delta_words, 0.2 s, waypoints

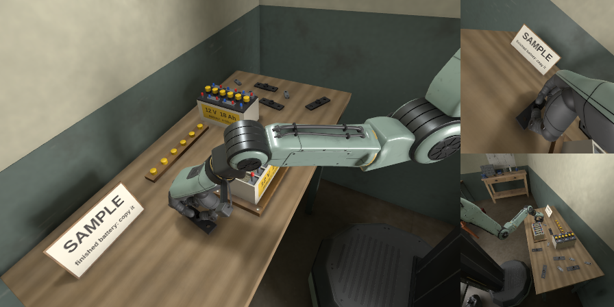R -126 519 324, -1 100 -3, -95 0 31, 4, tips 23 38 129, 25 70 130, 8 52 84, -14 49 75. Base. Camera 539, -6 70 71, 100 9 0

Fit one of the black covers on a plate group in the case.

R right 10 up 36 away 7 tipaway 0 close 4t501504498i501497498m500500497r500500497 B500500499
